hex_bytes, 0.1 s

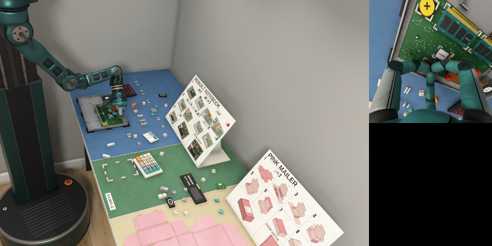R -217 1121 1459, 0 100 0, -42 0 91, 5, tips 0 -10 137, 10 6 136, -9 5 137. Base. Camera 1139, 8 61 79, 99 -14 0

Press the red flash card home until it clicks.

80B7FB80A800800800FFF8008148007F27F88018117F6801800800800
